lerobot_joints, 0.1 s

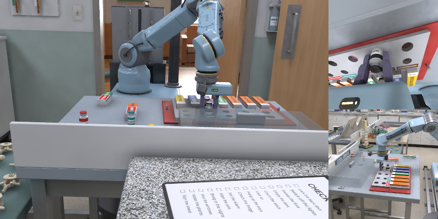R joints -59 53 -53 90 -113 -72 14, 562 267 899, 1 0 -100, -2 -100 0, 27. Torso joints 489. Base. Camera 1495 142 1189, -95 0 -30, -1 100 3
{"j1.pos": -58.7, "j2.pos": 53.4, "j3.pos": -53.0, "j4.pos": 89.6, "j5.pos": -113.1, "j6.pos": -71.8, "j7.pos": 14.2, "grip.pos": 38, "t1.pos": 488.5, "forward.pos": 0.0, "left.pos": 0.0, "turn_left.pos": 0.0}

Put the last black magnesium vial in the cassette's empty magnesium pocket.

{"j1.pos": -58.7, "j2.pos": 53.5, "j3.pos": -53.0, "j4.pos": 89.6, "j5.pos": -113.0, "j6.pos": -71.7, "j7.pos": 14.1, "grip.pos": 47, "t1.pos": 488.5, "forward.pos": 0.0, "left.pos": -0.2, "turn_left.pos": 0.0}
